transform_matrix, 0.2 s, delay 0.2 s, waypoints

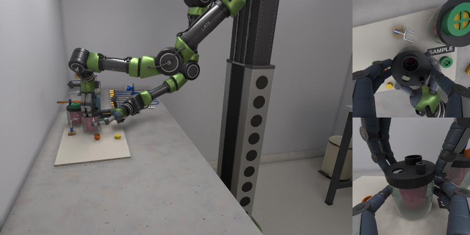R 626 -21 905, 97 18 -18, 19 -98 0, 77, tips 0 -46 145, 12 48 147, -12 49 147. L 632 -22 954, 0 1 -100, -28 -96 -1, 74, tips 0 46 145, 12 -46 146, -12 -46 146. Base. Camera 583 1108 1312, -28 -90 -33, -96 28 3
right matrix: 0.174 0.188 0.967 0.626 0.036 -0.982 0.184 -0.021 0.984 0.002 -0.178 0.905; gripper: 0.077; thumb: 0.000 -0.046 0.145; index: 0.012 0.048 0.147; middle: -0.012 0.049 0.147
left matrix: 0.961 -0.278 0.001 0.632 -0.278 -0.961 0.007 -0.022 -0.001 -0.007 -1.000 0.954; gripper: 0.074; thumb: 0.000 0.046 0.145; index: 0.012 -0.046 0.146; middle: -0.012 -0.046 0.146
base: 0.000 0.000 0.000

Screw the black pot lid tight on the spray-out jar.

right matrix: 0.172 0.272 0.947 0.625 0.050 -0.962 0.268 -0.022 0.984 0.002 -0.179 0.906; gripper: 0.062; thumb: 0.000 -0.021 0.142; index: 0.012 0.029 0.146; middle: -0.012 0.030 0.146
left matrix: 0.647 -0.762 -0.005 0.632 -0.762 -0.648 0.008 -0.022 -0.009 -0.001 -1.000 0.954; gripper: 0.059; thumb: 0.000 0.021 0.141; index: 0.012 -0.027 0.145; middle: -0.012 -0.026 0.145
